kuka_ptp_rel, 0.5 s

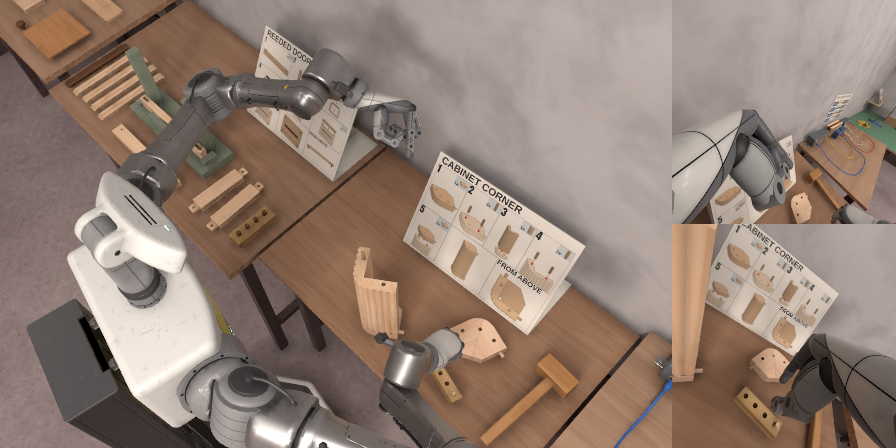R joints 62 70 -111 130 1 -58 110, 497 -239 156, 1 1 -100, 99 10 1, 11, tips 15 32 134, 17 70 136, 7 47 80, -11 44 71. L joints 57 53 -34 119 76 -57 75, 626 47 520, -19 -74 -64, -97 25 0, 0, tips 22 -47 87, 19 -51 134, 7 -47 80, -11 -43 72. Torso joints 836. Camera 145 -606 1572, 21 48 -85, 83 -55 -10

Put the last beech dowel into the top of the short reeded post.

R: PTP_REL {A1 -8.79, A2 -1.01, A3 2.05, A4 -10.10, A5 -4.00, A6 1.75, A7 8.08}
R: GRIP(10.9)
